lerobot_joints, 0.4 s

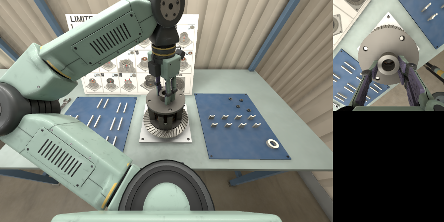R joints -68 109 54 120 53 109 -19, 547 8 180, 0 0 -100, -71 -70 0, 46. Torso joints 590. Base. Head 0 50. Camera 234 0 459, 64 0 -77, 0 -100 0
{"j1.pos": -67.7, "j2.pos": 109.2, "j3.pos": 53.6, "j4.pos": 119.9, "j5.pos": 53.4, "j6.pos": 109.0, "j7.pos": -19.4, "grip.pos": 38, "t1.pos": 589.7, "forward.pos": 0.0, "left.pos": 0.0, "turn_left.pos": 0.0, "pan.pos": 0.0, "tilt.pos": 50.0}

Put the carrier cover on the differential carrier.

{"j1.pos": -67.9, "j2.pos": 108.8, "j3.pos": 53.7, "j4.pos": 120.6, "j5.pos": 53.7, "j6.pos": 108.7, "j7.pos": -19.6, "grip.pos": 25, "t1.pos": 590.1, "forward.pos": 0.0, "left.pos": 0.0, "turn_left.pos": 0.0, "pan.pos": 0.0, "tilt.pos": 50.0}
